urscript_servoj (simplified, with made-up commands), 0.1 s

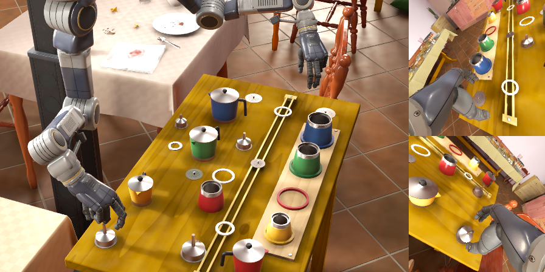R joints 103 4 -29 102 38 -94 -70, 265 -461 73, 0 0 -100, 100 5 0, 62, tips 15 8 125, 23 86 125, 6 86 125, -10 40 66, -21 39 59. L joints 39 48 -33 56 58 -83 -65, 584 300 126, 0 0 -100, -59 81 0, 81, tips 15 1 124, 24 -95 125, 6 -95 126, -10 -40 66, -22 -39 60. Torso joints 644. Base. Camera 908 -1452 1159, -29 76 -59, 93 36 0
right: servoj([1.7899, 0.0625, -0.4980, 1.7766, 0.6571, -1.6426, -1.2255])
right: rq_move(89)
right: set_thumb([0.015, 0.008, 0.125])
right: set_index([0.023, 0.086, 0.125])
right: set_middle([0.006, 0.086, 0.125])
right: set_ring([-0.010, 0.040, 0.066])
right: set_little([-0.021, 0.039, 0.059])
left: servoj([0.6770, 0.8367, -0.5779, 0.9860, 1.0075, -1.4412, -1.1305])
left: rq_move(40)
left: set_thumb([0.015, 0.001, 0.124])
left: set_index([0.024, -0.095, 0.125])
left: set_middle([0.006, -0.095, 0.126])
left: set_ring([-0.010, -0.040, 0.066])
left: set_little([-0.022, -0.039, 0.060])
set_torso([0.644])
set_base([0.000, 0.000, 0.0000])

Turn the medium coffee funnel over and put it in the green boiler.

right: servoj([1.7883, 0.0482, -0.4920, 1.7372, 0.6495, -1.6047, -1.2617])
right: set_index([0.024, 0.086, 0.125])
right: set_ring([-0.010, 0.040, 0.067])
left: rq_move(39)
left: set_middle([0.006, -0.094, 0.125])
left: set_little([-0.021, -0.039, 0.060])
set_base([0.000, 0.000, 0.0002])
